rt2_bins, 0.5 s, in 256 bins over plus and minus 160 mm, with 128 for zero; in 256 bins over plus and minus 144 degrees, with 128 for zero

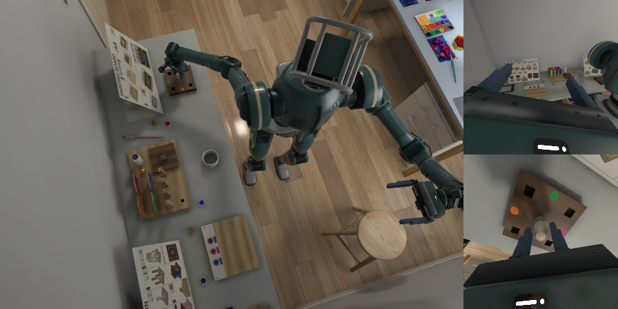R -387 -499 73, 0 0 -100, -72 -69 0, 36. L 503 140 577, -9 -99 -7, -97 11 -24, 110. Base. Camera 561 -428 1571, -29 8 -95, 18 98 3

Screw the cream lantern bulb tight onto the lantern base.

0 128 128 128 128 128 178 211 128 128 128 128 128 128 0 128 128 128
